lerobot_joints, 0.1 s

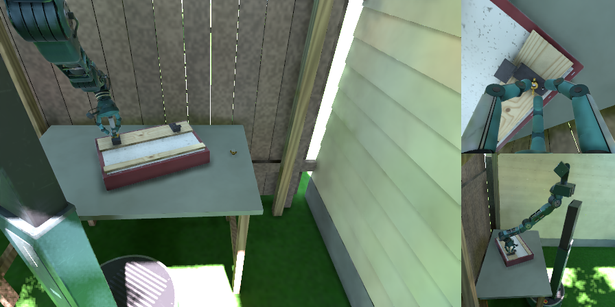R joints -45 43 31 -12 -114 -18, 395 284 130, -3 -2 -100, 47 88 -3, 27, tips 0 -22 152, 19 11 152, -19 11 152. Torso joints 837. Base. Camera -319 -678 819, 73 35 -59, 46 -89 5
{"j1.pos": -44.7, "j2.pos": 42.7, "j3.pos": 31.3, "j4.pos": -11.6, "j5.pos": -114.2, "j6.pos": -18.1, "grip.pos": 18, "thumb_x.pos": 0.0, "thumb_y.pos": -21.7, "thumb_z.pos": 152.5, "index_x.pos": 18.8, "index_y.pos": 10.9, "index_z.pos": 152.4, "middle_x.pos": -19.4, "middle_y.pos": 11.2, "middle_z.pos": 152.5, "t1.pos": 837.2, "forward.pos": 0.0, "left.pos": 0.0, "turn_left.pos": 0.0}

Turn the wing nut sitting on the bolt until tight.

{"j1.pos": -46.1, "j2.pos": 38.8, "j3.pos": 36.5, "j4.pos": -16.9, "j5.pos": -112.2, "j6.pos": -25.6, "grip.pos": 19, "thumb_x.pos": 0.0, "thumb_y.pos": -21.7, "thumb_z.pos": 152.4, "index_x.pos": 18.8, "index_y.pos": 11.0, "index_z.pos": 152.0, "middle_x.pos": -19.2, "middle_y.pos": 11.3, "middle_z.pos": 152.6, "t1.pos": 837.2, "forward.pos": 0.0, "left.pos": 0.0, "turn_left.pos": 0.0}
